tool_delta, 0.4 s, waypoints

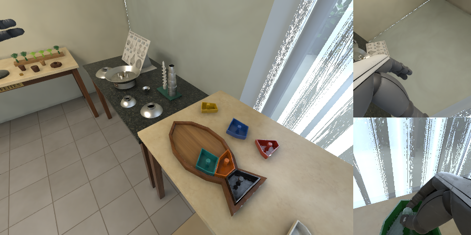R 769 487 70, 3 78 63, 100 0 -6, 5, tips 15 31 124, 16 58 125, 7 45 63. L -327 80 314, 92 -17 36, 35 -9 -93, 96, tips 15 12 123, 21 -106 124, 4 -106 125. Base. Camera 609, 0 69 73, 100 0 0

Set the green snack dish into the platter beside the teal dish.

R500500500500500500495t501514496i502487495m500500500 L500500500 B501503500
